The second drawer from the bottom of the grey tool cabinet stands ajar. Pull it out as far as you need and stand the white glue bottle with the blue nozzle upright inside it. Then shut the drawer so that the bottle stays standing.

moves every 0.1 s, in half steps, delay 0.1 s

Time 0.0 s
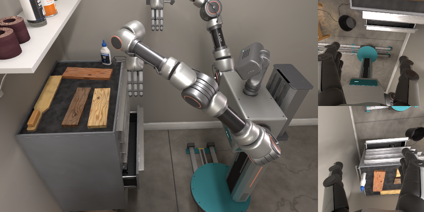C542 R498619566500600500506500400126t500425645i523574647m500574647r477574647e573600564 L477643451500600500494500600126t500576645i523426647m500426647r477426647e538615402

hold
B500496506
B500486521
B500473538
B499464550
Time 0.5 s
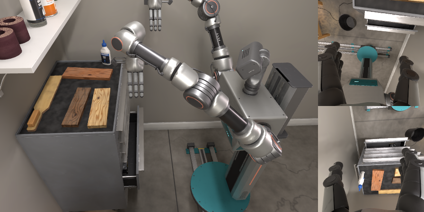C542 R489619563500600500514500401126t500425645i523574647m500574647r477574647e565600567 L477643447500600500486500599126t500576645i523426647m500426647r477426647e541615403

B498462554
B497466549
B496476535
B498489517
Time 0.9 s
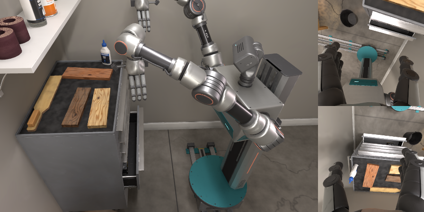C542 R476620559500600500527500404126t500425645i523574647m500574647r477574647e549600572 L479643443500600500473500596126t500576645i523426647m500426647r477426647e548615406

hold
hold
hold
hold
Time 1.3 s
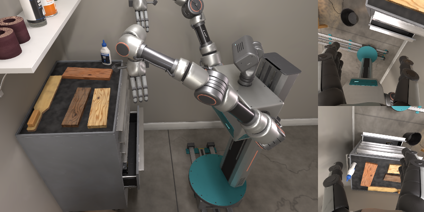C542 R476619558500600500527500404126t500425645i523574647m500574647r477574647e549600572 L479644441500600500473500596126t500576645i523426647m500426647r477426647e549615406

hold
hold
hold
R486510504500504504500t500501500i500499500m500499500r500499500 L500510500498506500500t500498500i500502500m500502500r500502500
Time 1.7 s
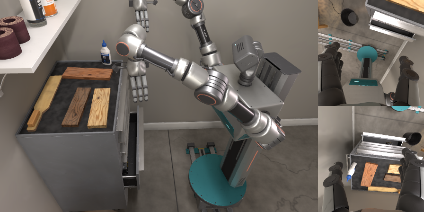C542 R476619558500600500527500404126t500425645i523574647m500574647r477574647e549600572 L479643442500600500473500596126t500576645i523426647m500426647r477426647e549615406

R470522513500510510500t500507500i500493500m500493500r500493500 L502522504496514502500t500493500i500507500m500507500r500507500
R453536523500518516500t500512500i500488500m500488500r500488500 L502534508496522504500t500488500i500512500m500512500r500512500e503496476
R439546530501522520500t500511500i500489500m500489500r500489500e489522528 L502544508494528504500t500489500i500511500m500511500r500511500
R429552532501524522500t500509499i500490499m500490499r500490499e483530534 L502552508492532504500t500491500i500511500m500511500r500511500
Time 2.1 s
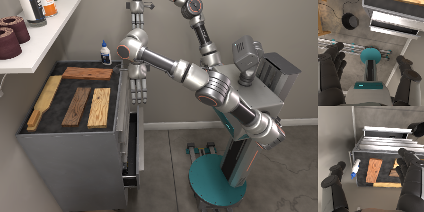C542 R466627563489599501515503401109t500435646i523562647m500562647r477562647e547603576 L479651443497600497489503599109t500565645i523438647m500438647r477438647e549614402

R423556534501526526500t500507499i500489499m500489499r500489499e487528530 L502556510492534506500t500493500i500511500m500511500r500511500
R423558534499528528500t500506500i500489500m500489500r500489500e485532530 L504556510492534506500t500494500i500504500m500504500r500504500
R425556534499528526500t500506500i500488500m500488500r500488500e481534531 L506556510492534506500t500494500i500504500m500504500r500504500
R423558534501528526500t500507500i500495500m500495500r500495500e481530523 L504556510492534506500t500493500i500503500m500503500r500503500
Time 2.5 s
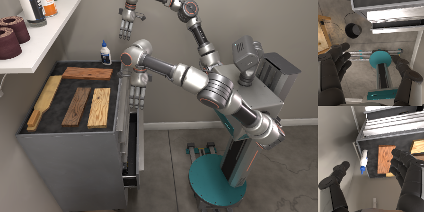C542 R448639571472596505493503400089t500442645i523549647m500549647r477549647e543610582 L480663445491599491515510598094t500558646i523446647m500446647r477446647e551613399

R421558532503526528500t500509500i500495500m500495500r500495500 L502556508492536506500t500497500i500505500m500505500r500505500
R427554532501524526500t500510500i500495500m500495500r500495500 L502556508492536504500t500502499i500501500m500501500r500501500
R437546528501522522500t500510499i500496500m500496500r500496500 L504556508494534504500t500498499i500501500m500501500r500501500
R453536521500518518500t500506500i500495500m500495500r500495500 L504558510494534506500t500489500i500505500m500505500r500505500
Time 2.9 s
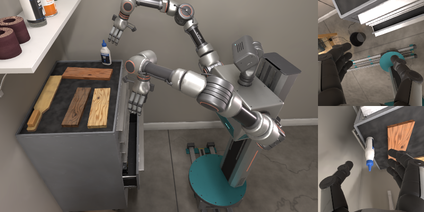C542 R432651578457589513474502404073t500452645i523543647m500543647r477543647e538615584 L481676447484598489541517590089t500556645i523449647m500449647r477449647e550615396

R468524513500512512500t500499500i500499500m500499500r500499500 L504556508492534506500t500498500i500500499m500500499r500500499
R486512506t500502500 L504550508492532506500t500494500i500503500m500503500r500503500
Rt500507500i500496500m500496500r500496500 L504544508494528504500t500502500i500498500m500498500r500498500
R500498500500500502500t500518498i500491499m500491499r500491499 L502534506496522502500e498504498
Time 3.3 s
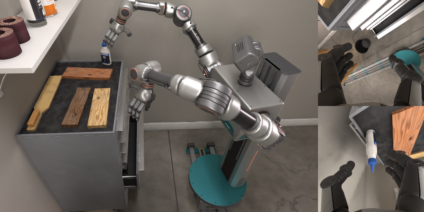C542 R428654580453587516469500405068t500455645i523541647m500541647r477541647e536616584 L481688449477597488560524576081t500550645i523452647m500452647r477452647e548617394

Rt500501500i500501500m500501500r500501500 L500522502498514502500
L502510502498506502500
hold
L500500500
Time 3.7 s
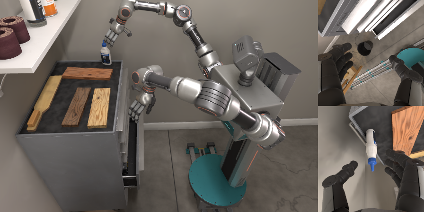C542 R428654580453587516468500405065t500458645i523541647m500541647r477541647e537616584 L481691449475596488565526572084t500552645i523450647m500450647r477450647e548617394

hold
R498502500 L500502500
R492514502 L500510502500506500500
R486530504 L502520504498514502500
R476544509 L502534504494520504500
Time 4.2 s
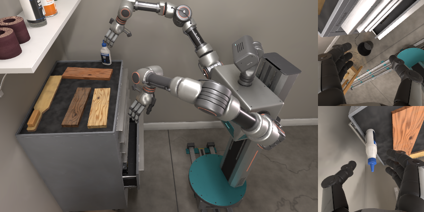C542 R427656580453587516468500405067t500457645i523542647m500542647r477542647e535617584 L482692450474596489567526569084t500552645i523450647m500450647r477450647e548618393

R470552509 L502544506492526504500
R470556509 L504552508492532504500
R470554509t500503500i500497500m500497500r500497500 L504556508492534504500
R470552509t500502500i500499500m500499500r500499500 L504556508492534506500
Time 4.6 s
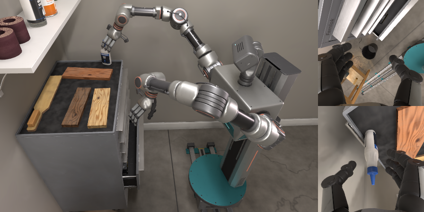C542 R420668582453587516468500405067t500457645i523541647m500541647r477541647e530622584 L482703451469594489579532552084t500552645i523450647m500450647r477450647e545621393

R472552509t500507499i500496500m500496500r500496500 L504558510492536506500
R476544507t500504500i500496500m500496500r500496500 L504556508492536506500e490514502
R484530504t500508500i500490500m500490500r500490500 L504556508494534504500e490514504
R494514504t500512500i500488500m500488500r500488500 L506552508494530504500e488518502
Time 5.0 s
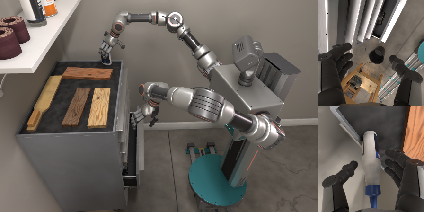C542 R415678584453587516468500405058t500462645i523537647m500537647r477537647e525627583 L483715453462592493588539526084t500552645i523450647m500450647r477450647e543625393

R498504502t500512500i500488500m500488500r500488500 L504544506494528506500e488518502
Ri500493500m500493500r500493500 L504534504494522504500
Rt500504498i500499499m500498499r500499499 L502522502496514502500
Rt500509497i500497499m500495499r500498499 L500510502
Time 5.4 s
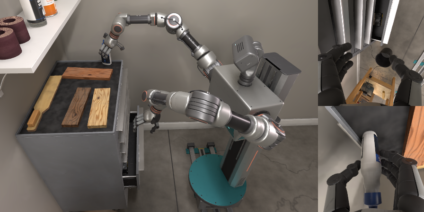C542 R414679584453587516469500405038t500472645i523526647m500528647r477526647e525627583 L484725454458591497590542507084t500552645i523450647m500450647r477450647e541628394

Rt500513495i500495498m500493498r500495498
Rt500512496m500492498 L500500500
Rt500514496i500491498m500489497r500492498
hold
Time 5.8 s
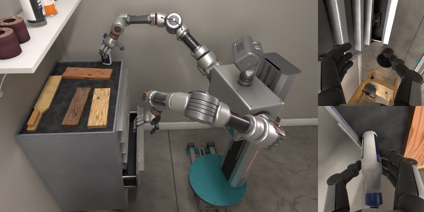C542 R414680584453587516469500405036t500474644i523526646m500527646r477525646e525627583 L484725455458591497590542506084t500552645i523450647m500450647r477450647e540628394

hold
Ri500493499m500490498
hold
R502496498
hold
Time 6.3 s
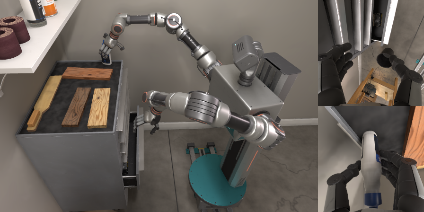C542 R414679584453587516469500405036t500473644i523525646m500527646r477524646e525627583 L484725455458591497590542506084t500552645i523450647m500450647r477450647e540628394

hold
hold
R500480500
R502460500
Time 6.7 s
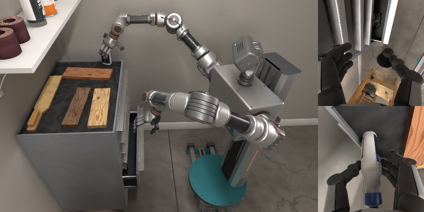C542 R414677584453587516469500405036t500473644i523525646m500527646r477524646e525627583 L483725455458591497590542506084t500552645i523450647m500450647r477450647e540628394

R512448496
R524444487
R547458479500496500500e541474519
R569480468500492500500e561476538
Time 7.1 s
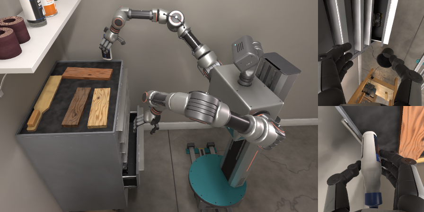C542 R420668582452587515470500405036t500473644i523525646m500527646r477524646e530622584 L483725454458591497590542506084t500552645i523450647m500450647r477450647e540628394

R585494464500488500500
R595500459500488500500
R599502455500488498500
R599502453500488498500
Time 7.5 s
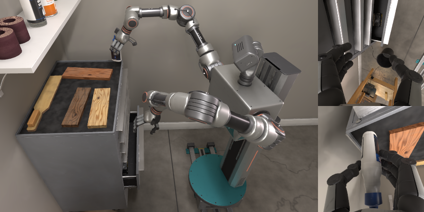C542 R439667573451586511478500402036t500473644i523525646m500527646r477524646e547618594 L484725455458591497590542506084t500552645i523450647m500450647r477450647e540628394

R599502455500486498500
R599502457500486498500
R599502457498488498500
R599502455498488498500e557514531
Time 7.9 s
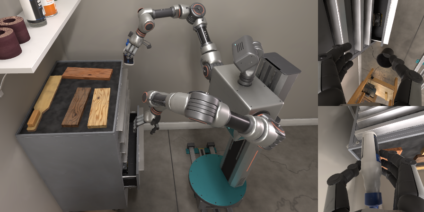C542 R461668563449586506488500401036t500473644i523525646m500527646r477524646e562618601 L484725455458591497590542506084t500552645i523450647m500450647r477450647e540628394

R597502455500488498500
R597502455500486498500
R599502455500486496500
R599502457500488496500
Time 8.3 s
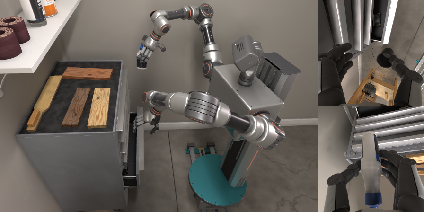C542 R483668552449586502498501400036t500473644i523525646m500527646r477524646e575621606 L484725455458591497590542506084t500552645i523450647m500450647r477450647e540628394

R591502460498488498500
R579502464498490498500
R559502472500492498500
R540500481500494498500
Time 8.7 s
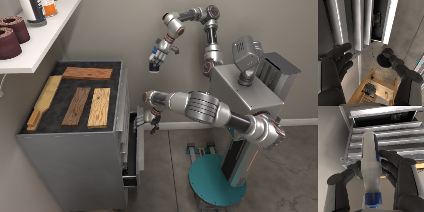C542 R500669545449586498505500400036t500473644i523525646m500527646r477524646e584623608 L484725455458591497590542506084t500552645i523450647m500450647r477450647e540628394

R520500489
hold
hold
R500498500
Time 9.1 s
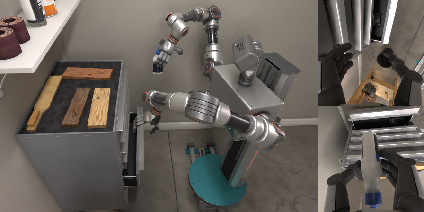C542 R502669543450587497506500400036t500473644i523525646m500527646r477524646e585623609 L484725455458591497590542506084t500552645i523450647m500450647r477450647e540628394

hold
R500502500 L500504500
R500512500e498516502 L500514500e500514498
R500522500e498528500 L500524500e502524498
R500530500e500536500 L500532500e502532498
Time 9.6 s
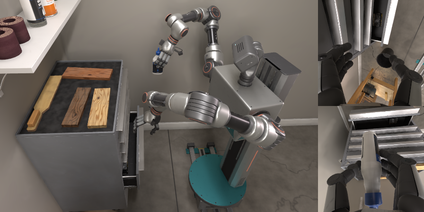C542 R502672543450587497506500400036t500473644i523525646m500527646r477524646e584627609 L484728455458591497590542506084t500552645i523450647m500450647r477450647e540631394

R500538500t500513497i500492498r500494499e500538500 L500538500e500538500
R502546500e500542500 L502546500e498542500
R502546500e500542500 L500548500e498544500
R500544500e500542500 L500546500e498542500
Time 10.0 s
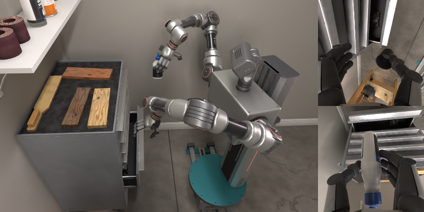C542 R502682543450587497506500400036t500473645i523525646m500526646r477524646e584636609 L484738455458591497590542506084t500552645i523450647m500450647r477450647e540640394

R500540500e500540500 L500542500e500540500
R502538500e500540500 L500540500e500538500
R502534500e500538500 L500536500e502538500
R500536500e500538498 L500538500e502538498
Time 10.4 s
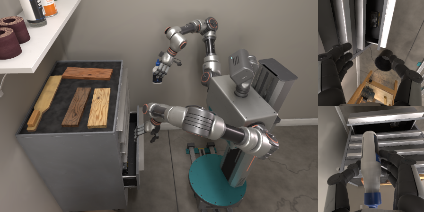C542 R502690543450587497506500400036t500473645i523525646m500526646r477524646e584645609 L484747454458591497590542506084t500552645i523450647m500450647r477450647e540649394

R500540500e500540500 L500542500e500540498
R500538500e500538500 L502540500e500540498
R500536500e500536500 L502536500e502536498
R502534498e500536500 L500534500e502536500
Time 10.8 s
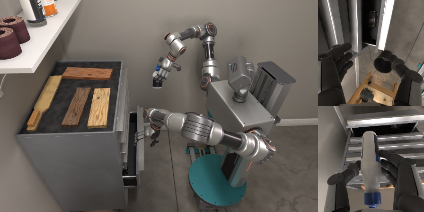C542 R502699543450587497506500400036t500473645i523525646m500526646r477524646e584654609 L484755455458591497590542506084t500552645i523450647m500450647r477450647e540658394

R502534498e500538500 L500536500e502536500
R500538500e500540500 L500540500e500538500
R500536500e502538500 L500538500e500538498
R500536500e502538500 L500538500e500538498
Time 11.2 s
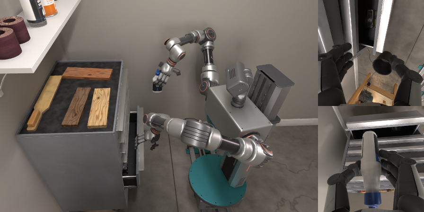C542 R502708543450587497506500400036t500473645i523525646m500526646r477524646e584662609 L484764454458591497590542506084t500552645i523450647m500450647r477450647e540667394

R502536500e500538500 L500538500e500538500
R502538500e500538500 L500538500e500538500
R500536500e500538500 L500538500e500538500
R500536500e500538500 L500538500e500538500
